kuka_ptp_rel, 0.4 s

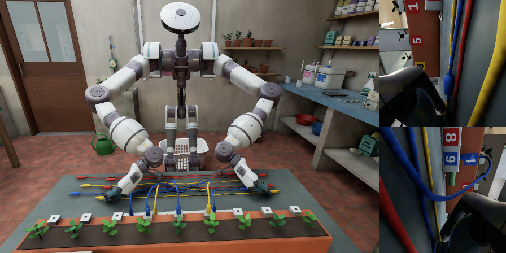R joints 91 33 -104 83 9 -97 59, 805 -323 14, -1 -85 -52, 98 -10 15, 0, tips 19 46 154, 24 70 156, 9 55 93. L joints 89 40 -102 89 2 -89 56, 800 365 15, 10 85 -52, -99 3 -15, 0, tips 19 -46 153, 24 -70 156, 9 -54 93. Torso joints 481. Base. Camera 1457 -15 602, -92 5 -39, 5 100 0

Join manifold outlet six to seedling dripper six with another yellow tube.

R: PTP_REL {A1 0.52, A2 0.59, A3 0.31, A4 1.27, A5 0.08, A6 -0.69, A7 -0.47}
R: SET_thumb({thumb_x 0.1, thumb_y 3.4, thumb_z -1.9})
R: SET_index({index_x 1.0, index_y -6.3, index_z -1.6})
R: SET_middle({middle_x 0.0, middle_y 0.0, middle_z -2.7})
L: PTP_REL {A1 0.48, A2 0.55, A3 0.36, A4 1.21, A5 0.17, A6 -0.64, A7 -0.59}
L: GRIP(0.5)
L: SET_thumb({thumb_x 0.2, thumb_y -9.7, thumb_z -1.2})
L: SET_index({index_x 1.4, index_y 9.0, index_z -1.4})
L: SET_middle({middle_x 0.0, middle_y 0.0, middle_z -2.7})
